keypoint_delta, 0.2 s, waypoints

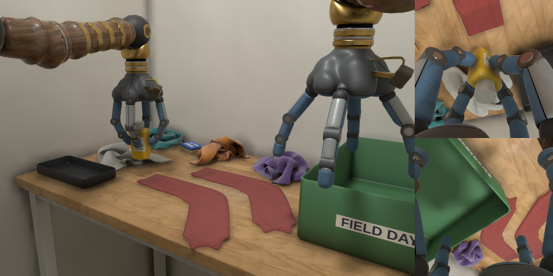R 227 177 562, 0 100 0, -85 0 52, 195, tips 0 -110 179, 109 0 179, 0 109 179, -109 0 179. L -184 236 921, 0 100 0, -16 0 -99, 27, tips 0 25 178, 32 0 178, 0 -21 178, -31 0 178. Base. Camera 339, 0 25 97, 100 0 0

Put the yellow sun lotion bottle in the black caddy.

R500500500500500500500500500 L492479500503499515495499487t500489495i484500493m500515492r516502493
